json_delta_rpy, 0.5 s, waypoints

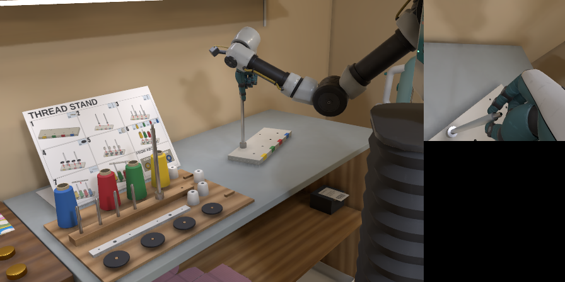R 541 -418 213, 0 0 -100, 23 -97 0, 2, tips 10 34 124, 16 58 126, 7 44 64, -9 41 58, -22 39 52. Base. Camera 233 861 523, 30 -89 -34, -95 -30 -5

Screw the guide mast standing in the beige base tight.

{"arm": {"position": {"x": 1.4, "y": -0.3, "z": 0.8}, "rotation": {"roll": 0.1, "pitch": 0.1, "yaw": 44.1}, "grip": 0.10, "thumb": {"thumb_x": 4.5, "thumb_y": -5.4, "thumb_z": -0.3}, "index": {"index_x": -0.5, "index_y": 6.0, "index_z": -0.5}, "middle": {"middle_x": 0.0, "middle_y": -1.1, "middle_z": 7.5}, "ring": {"ring_x": -0.9, "ring_y": -0.1, "ring_z": 4.0}, "little": {"little_x": 0.2, "little_y": -0.1, "little_z": 4.5}}, "base": {"forward": 0.0, "left": -0.1, "turn_left": 0.0}}
